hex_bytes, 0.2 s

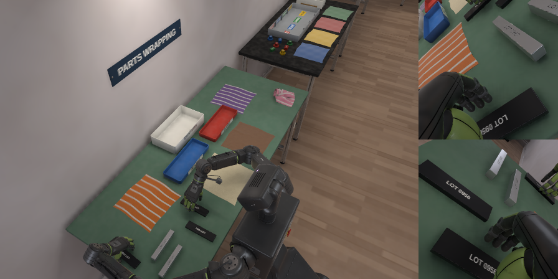R -86 1371 825, 0 100 0, -53 0 -85, 60, tips 15 9 124, 21 84 126, 4 85 125, -12 85 122, -27 83 111. L -407 1378 566, 0 100 -1, -57 0 -82, 60, tips 15 -10 125, 21 -84 126, 4 -84 125, -12 -85 122, -27 -87 109. Base. Camera 1407, -1 73 69, 100 1 0

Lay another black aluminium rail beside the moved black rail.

8008008008008008005EA8008008008008008008008008008008008008008008007FF7FD8288008008005FD800800800800800800800800800800800800800800800800800800
